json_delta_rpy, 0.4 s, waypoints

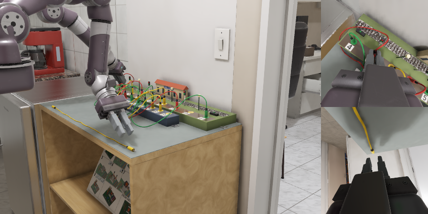R 346 -314 52, 2 -75 -66, 100 3 0, 21. L 673 246 84, 60 29 -75, 43 -90 0, 9. Base. Camera -167 -1174 408, 58 77 -27, 80 -61 -1

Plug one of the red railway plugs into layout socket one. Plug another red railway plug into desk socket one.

{"right": {"rotation": {"roll": 0.0, "pitch": -0.2, "yaw": -0.4}}, "left": {"position": {"x": -2.8, "y": -0.4, "z": -8.0}, "grip": 0.00}, "base": {"forward": -0.1, "left": -0.2, "turn_left": 0.0}}
